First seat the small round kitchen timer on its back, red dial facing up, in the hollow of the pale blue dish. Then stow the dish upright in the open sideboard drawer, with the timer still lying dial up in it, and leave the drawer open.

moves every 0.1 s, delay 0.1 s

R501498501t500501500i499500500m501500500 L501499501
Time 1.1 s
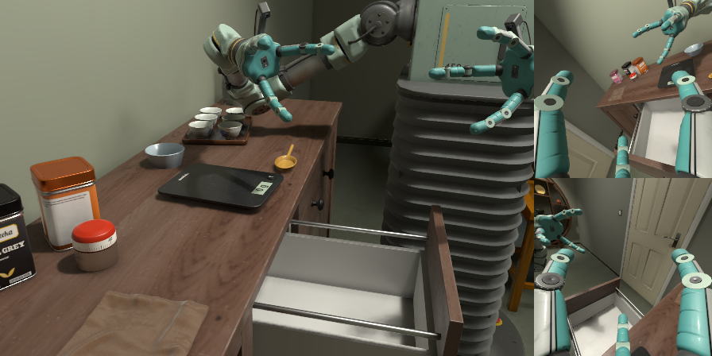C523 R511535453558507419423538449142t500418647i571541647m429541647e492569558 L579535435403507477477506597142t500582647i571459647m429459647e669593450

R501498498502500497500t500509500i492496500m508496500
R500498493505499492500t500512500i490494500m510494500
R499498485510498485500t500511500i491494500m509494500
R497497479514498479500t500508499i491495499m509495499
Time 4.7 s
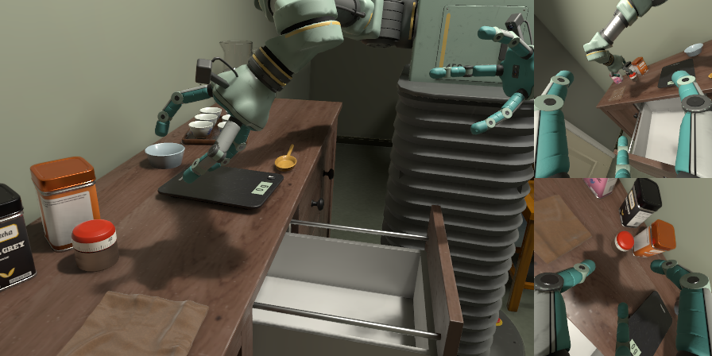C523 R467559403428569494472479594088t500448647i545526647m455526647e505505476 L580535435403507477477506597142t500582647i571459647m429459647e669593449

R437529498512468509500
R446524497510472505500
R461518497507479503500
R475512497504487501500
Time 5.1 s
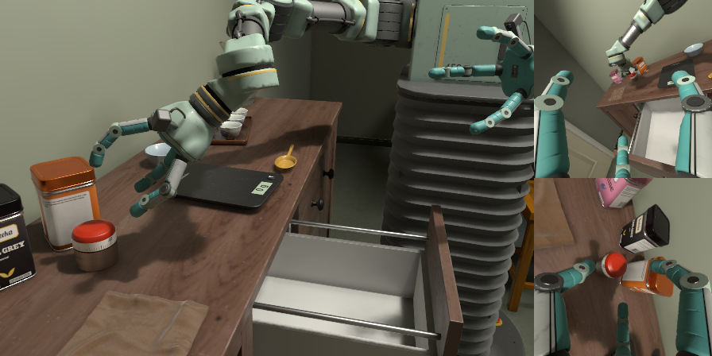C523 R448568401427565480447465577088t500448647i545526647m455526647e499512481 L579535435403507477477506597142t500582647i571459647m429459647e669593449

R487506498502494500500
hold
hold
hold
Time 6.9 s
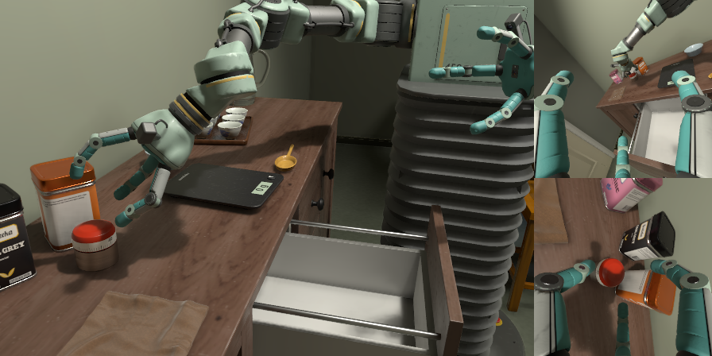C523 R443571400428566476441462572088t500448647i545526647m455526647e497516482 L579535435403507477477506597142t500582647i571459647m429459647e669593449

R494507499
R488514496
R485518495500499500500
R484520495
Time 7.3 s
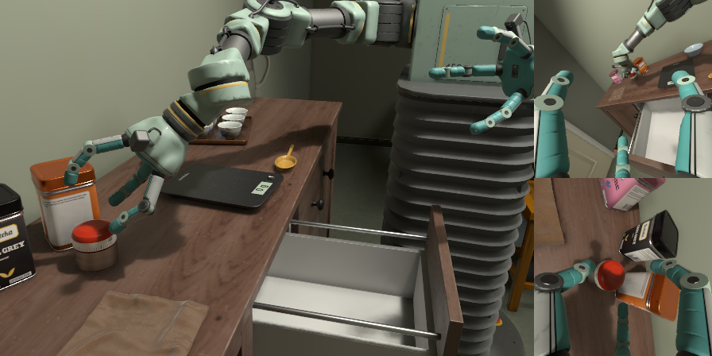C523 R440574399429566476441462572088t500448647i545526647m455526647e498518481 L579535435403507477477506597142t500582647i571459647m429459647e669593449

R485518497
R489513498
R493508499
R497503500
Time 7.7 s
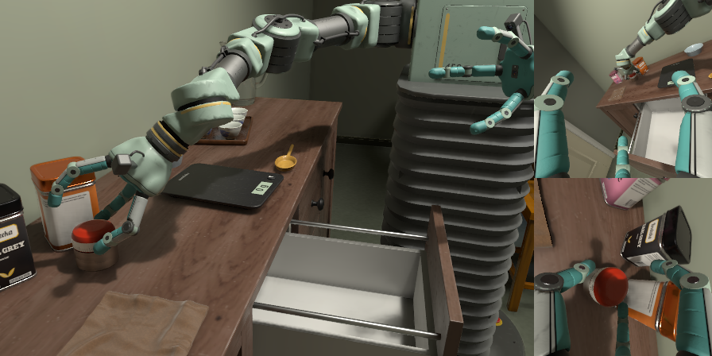C523 R435580397429566476441462571088t500448647i545526647m455526647e503526476 L579535435403507477477506597142t500582647i571459647m429459647e669593449

hold
hold
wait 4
R503497504
hold
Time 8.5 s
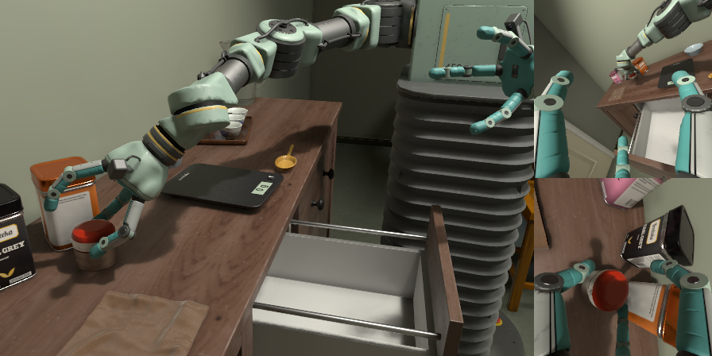C523 R434582396429566475441462571088t500448647i545526647m455526647e505528475 L579535435403507477477506597142t500582647i571459647m429459647e669593449

hold
hold
hold
Rt500508500i493496500m507496500
Rt500512500i490494500m510494500
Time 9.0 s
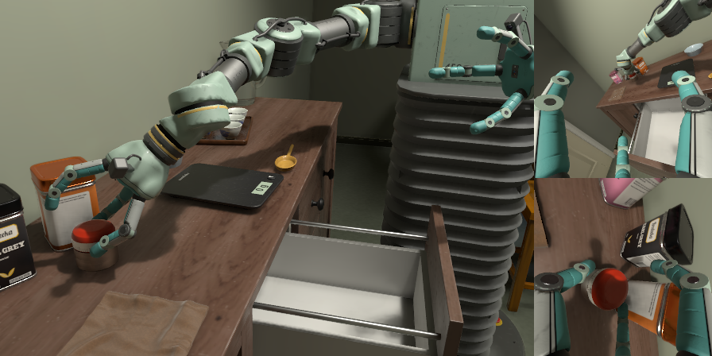C523 R434581397429566475441462571088t500448647i545526647m455526647e504527475 L579535435403507477477506597142t500582647i571459647m429459647e669593449

Rt500512500i490494500m510494500
Rt500512500i489494500m511494500
Rt500502499i498499499m503498499
Rt500504498i495497498m508494497
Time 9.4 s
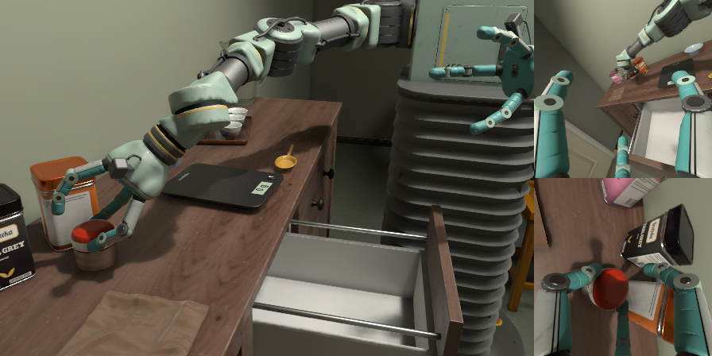C523 R434581397429566475441462571065t500460647i533519647m463523648e504528475 L579535435403507477477506597142t500582647i571459647m429459647e669593449

Rt500508497i492496497m512490496
hold
R504493503t500513498i492496498m512490497
R508485503m512489497
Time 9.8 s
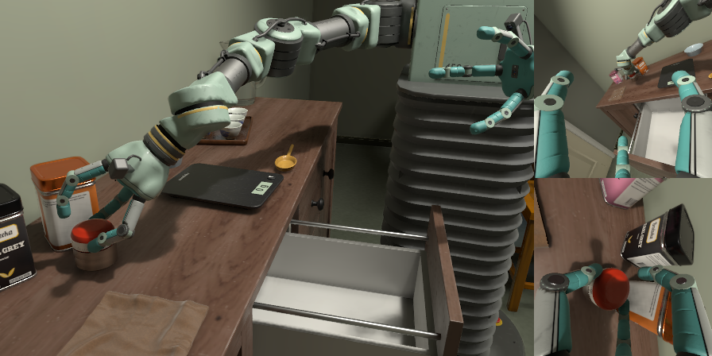C523 R434582397429566475441462571059t500459646i526516644m465522646e504528475 L579535435403507477477506597142t500582647i571459647m429459647e669593449

R513473506500499501500m511488497
R519463511500496500500
R522460520500492500500m511486497
R523466530500488500500
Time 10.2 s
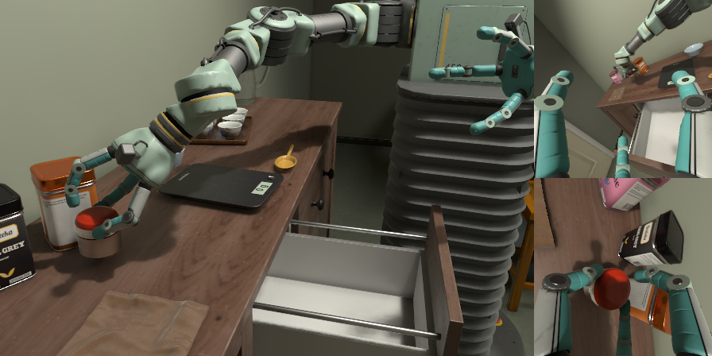C523 R437575398429565474440462570055t500460647i522513643m466524646e499521480 L579535435403507477477506597142t500582647i571459647m429459647e669593449

R523475539500485500500
R521485549500482500500m510485496
R518492557500479500500
R513497565500476500500
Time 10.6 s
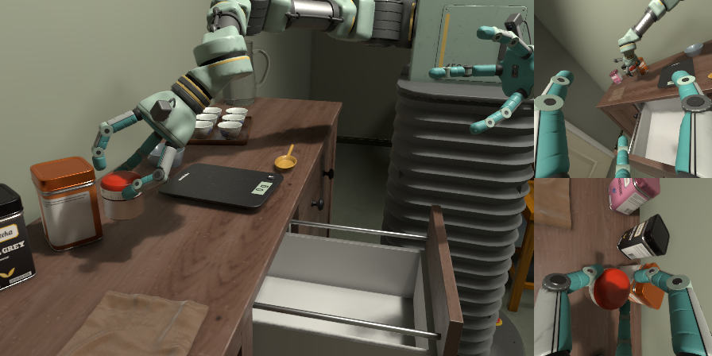C523 R445565412435565461428462558055t500460647i522513643m465523646e483510508 L579535435403507477478506597142t500582647i571459647m429459647e669593449

R507498568500475500500
R503498569500475500500
R500498568500477500500
R497498568500482500500
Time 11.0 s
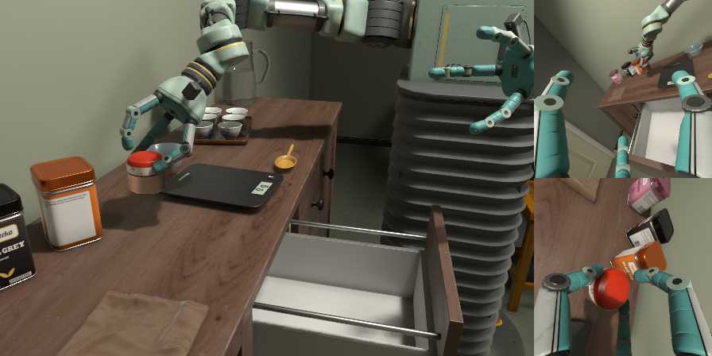C523 R448565434449565444414462534056t500460647i522513643m465523646e476515541 L579535435403507477478506597142t500582647i571459647m429459647e669593449

R495497567500488500500
R494498567
R494498567
R493498567e521526558
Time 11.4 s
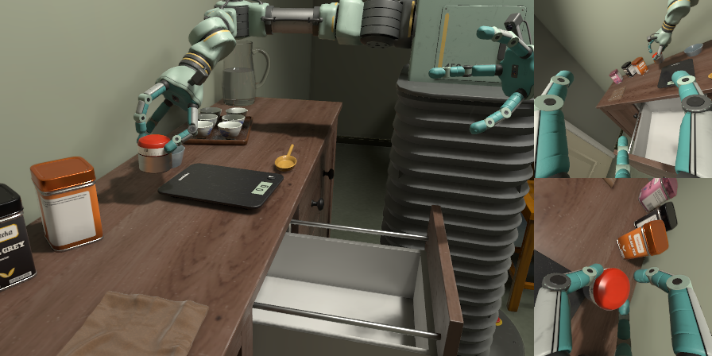C523 R446565457457565437410462522056t500460647i522513643m465523646e480524567 L579535435403507477477506597142t500582647i571459647m429459647e669593449

R493498567m510485496e525528556
R493499567e528527552
R493500566e530523548
R494503562e530518543
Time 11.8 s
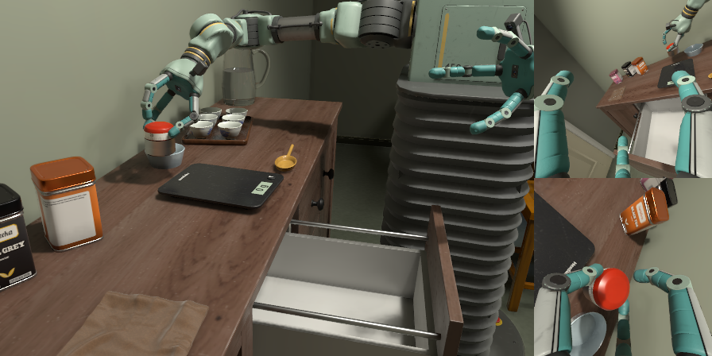C523 R442565480457565437410462522056t500460647i522513643m464522646e489533587 L579535435403507477477506597142t500582647i571459647m429459647e669593449

R495505555e528514536
R496508541e521510525
R498509526e514508515
R500508513e506503506
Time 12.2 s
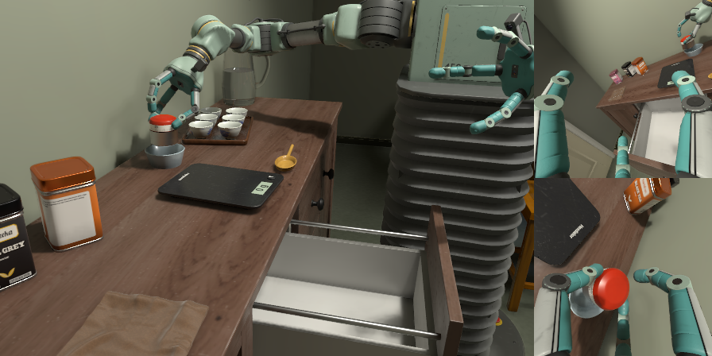C523 R440567497457565437410462522056t500460647i522513643m464522646e497537597 L579535435403507477477506597142t500582647i571459647m429459647e669593449

Re502501502
R501500502
hold
hold
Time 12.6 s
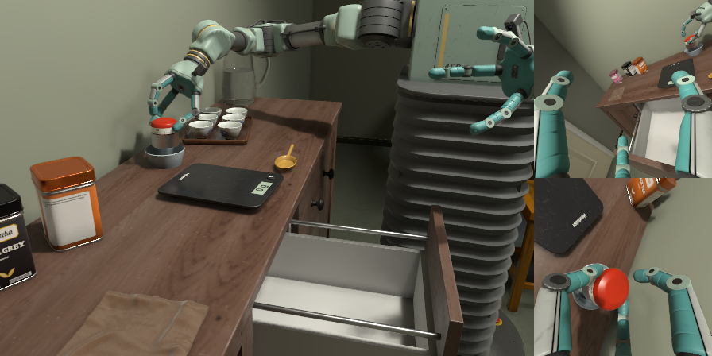C523 R440570500457565437410462522056t500460647i522513643m464522646e499538599 L579535435403507477477506597142t500582647i571459647m429459647e669593449

hold
hold
R501498499
R500498498
hold
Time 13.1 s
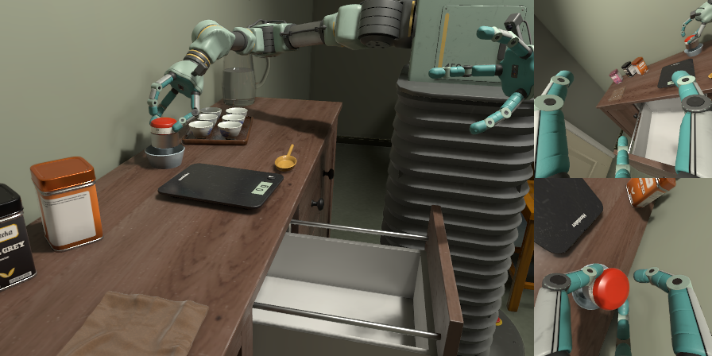C523 R440570500457565437410462522056t500460647i522513643m464522646e499538599 L579535435403507477477506597142t500582647i571459647m429459647e669593449

hold
hold
hold
R501503502
R500509503
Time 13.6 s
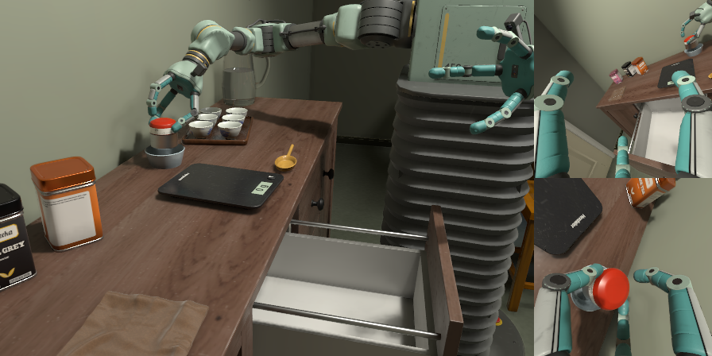C523 R439570499457565437410462522056t500460647i522513643m464522646e498538598 L579535435403507477477506597142t500582647i571459647m429459647e669593449

R500516503501499500500
R500519502
R501518501e500507498
R502516500500500500500
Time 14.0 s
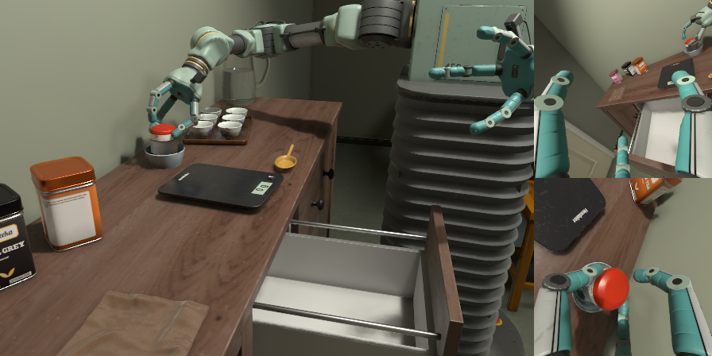C523 R439576500458566438410462521056t500460647i522513643m464522646e498539598 L579535435403507477477506597142t500582647i571459647m429459647e669593449

R502511501
R502507501
R501503501
hold
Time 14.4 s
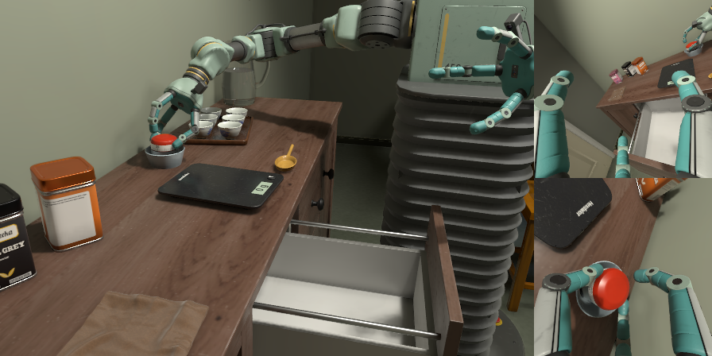C523 R439580500458566438410462521056t500460647i522513643m464522646e499541598 L579535435403507477477506597142t500582647i571459647m429459647e669593449

hold
hold
Rt500509498m509491498
Rt500503499m503496499
Rt500499500i501500500m499500500
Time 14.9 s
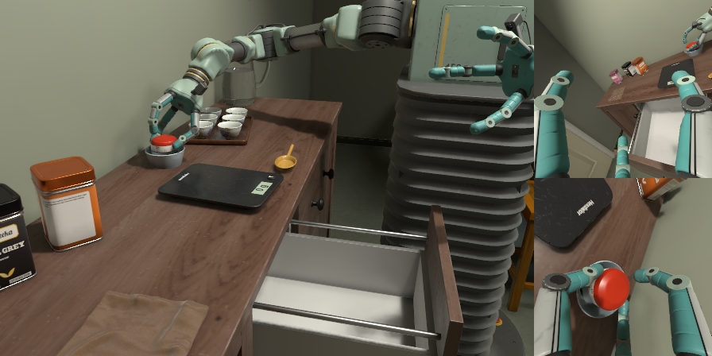C523 R439581500458566438410462521056t500460647i522513643m464522646e499541598 L579535435403507477477506597142t500582647i571459647m429459647e669593449

Rt500497500i502501500m498500500
Rt500496500i503502500m497501500
Rt500496500i504503500m496501500
Rt500493500i515508502m493503500
Rt500496500i515508503m496501500
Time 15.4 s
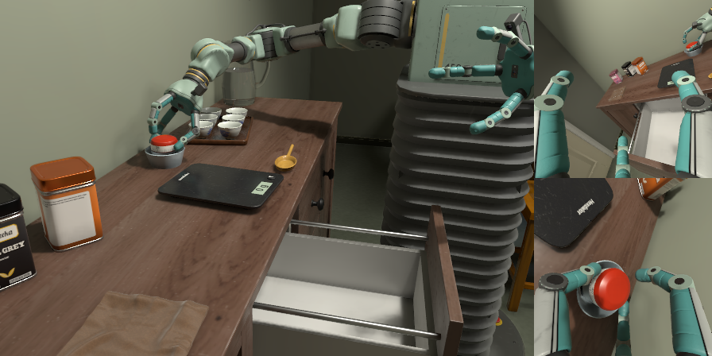C523 R439581500458566438410462521063t500456647i525515643m461524647e499541598 L579535435403507477477506597142t500582647i571459647m429459647e669593449

Ri512507502m500499500
Ri506504501
R501497500i503502501
R501490500
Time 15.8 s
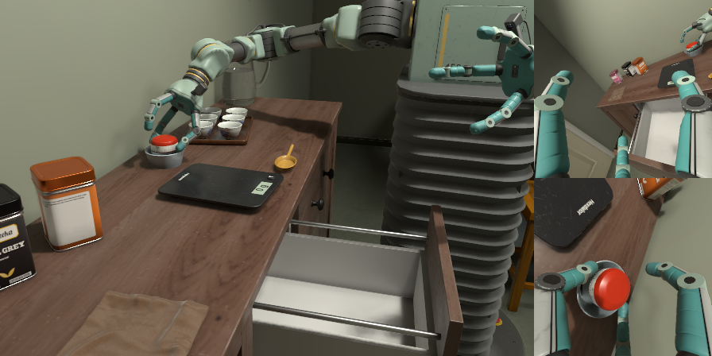C523 R439581500458566438410462521079t500452647i540523646m458524647e499541598 L579535435403507477477506597142t500582647i571459647m429459647e669593449

R501484500i501500500
R502485501
R502491501
hold
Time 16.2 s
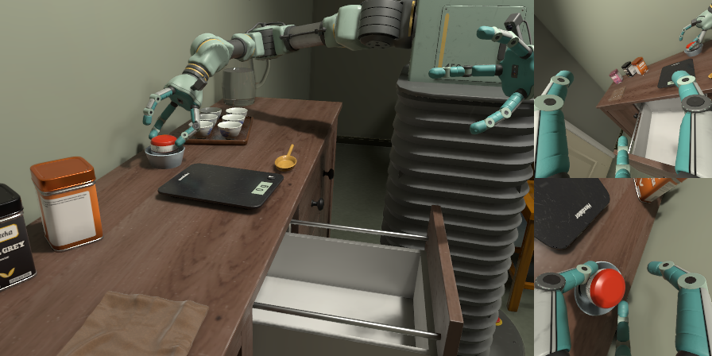C523 R439577500458566438410462521079t500452647i541524646m459524647e499539598 L579535435403507477477506597142t500582647i571459647m429459647e669593449

hold
R499498499505501496500t500496500i504502500m496502500
R498497496509503493500t500488500i511507500m489506500
R497496494513504490500t500480500i518510500m482510500
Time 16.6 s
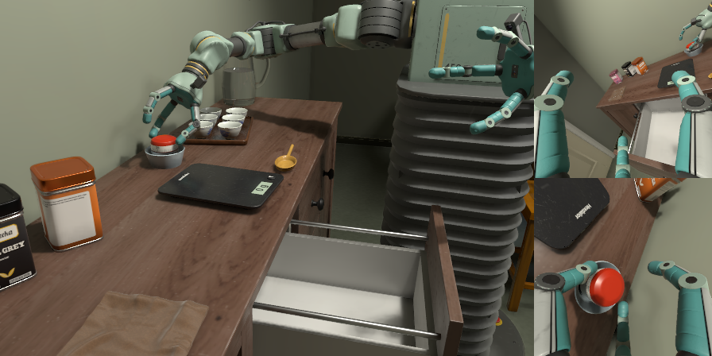C523 R439577500459568440409463521084t500450647i543525646m457525647e498539598 L579535435403507477477506597142t500582647i571459647m429459647e669593449

R497497493514504489500t500482500i518510500m483510500
R497497494515504489500t500487500
R497498494514504489500
R499503496510503493500
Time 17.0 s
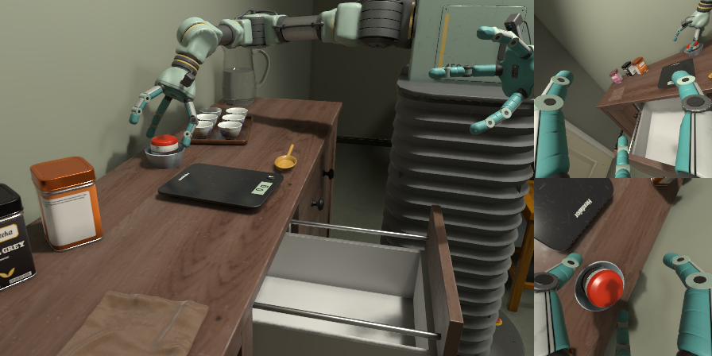C523 R437577498467584456406473520127t500428647i562536647m438536647e489529587 L579535435403507477477506597142t500582647i571459647m429459647e669593449

R500509498
R501516500t500501500e498502496
R501519501500500500500e499505497
R501518501
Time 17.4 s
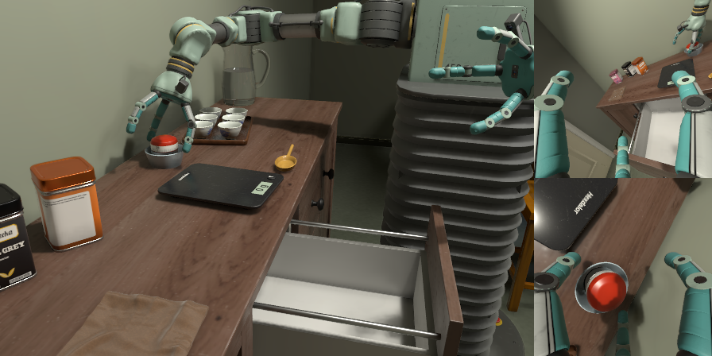C523 R437582497469587461405475520128t500428647i562536647m438536647e487528584 L579535435403507477477506597142t500582647i571459647m429459647e669593449

R500513500
R501507500
R501502500
hold
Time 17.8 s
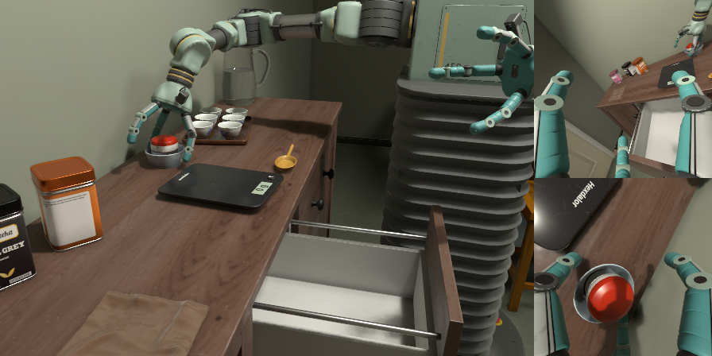C523 R437586497469587461405475520128t500428647i562536647m438536647e487529583 L579535435403507477477506597142t500582647i571459647m429459647e669593450

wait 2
Rt500508500i493496500m507496500
Rt500512500i490494500m510494500
Ri490494500m510494500
Rt500506500i490494500m510494500
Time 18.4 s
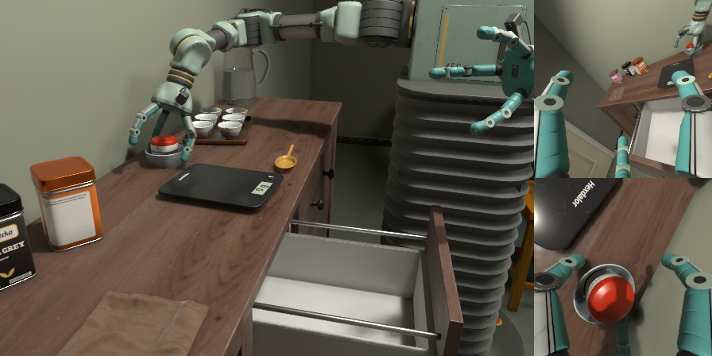C523 R437586497469587461405475520114t500435647i557533647m444533647e487529583 L579535435403507477477506597142t500582647i571459647m429459647e669593450

Rt500504500i490494500m499500500
Rt500504500i490495500
Rt500507500i496498500
Rt500497500m501500500
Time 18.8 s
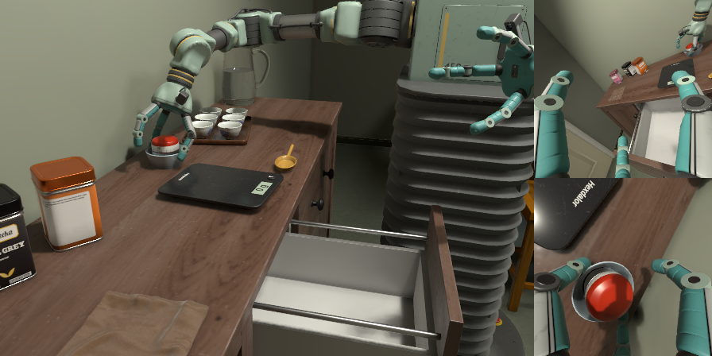C523 R437586497469587461405475520097t500442647i544525647m447530647e487529583 L579535435403507477477506597142t500582647i571459647m429459647e669593450

Rt500499500i496498500m507496500
Rt500506500i489493499m515492500
Rt500511500i486492498m517491500
Rm513492499
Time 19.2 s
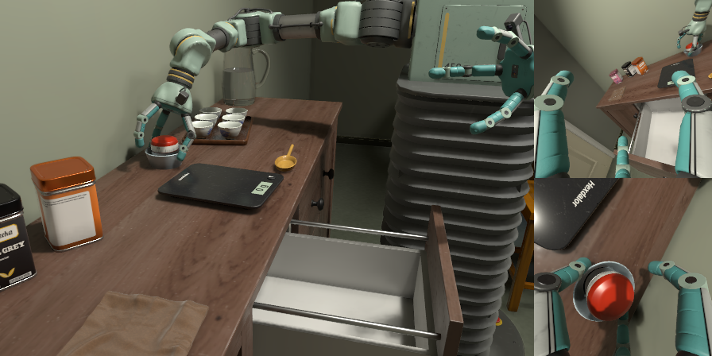C523 R437586497469587461405475520091t500442647i539523647m451529647e487529583 L579535435403507477477506597142t500582647i571459647m429459647e669593450

R502494500t500513499i491495498m513488498
R504487499t500513499m512486498
R510478495500499500500m511485498
R518470489500498500500
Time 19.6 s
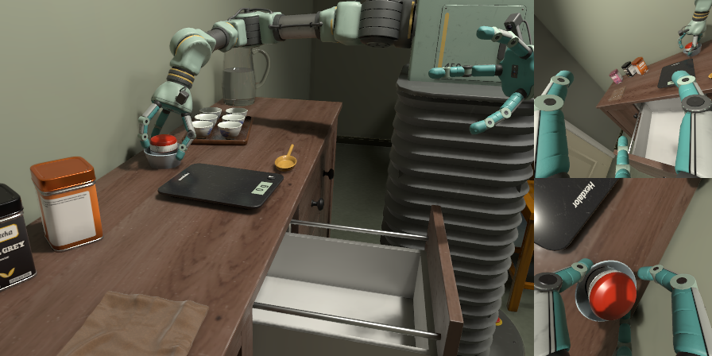C523 R437586497469587460405475520078t500445647i527516644m454531647e487529583 L579535435403507477477506597142t500582647i571459647m429459647e669593450

R528468481500495500500
R539472472500492500500
R547480466500489500500m511484498e492495485
R551487463500487500500e490496479
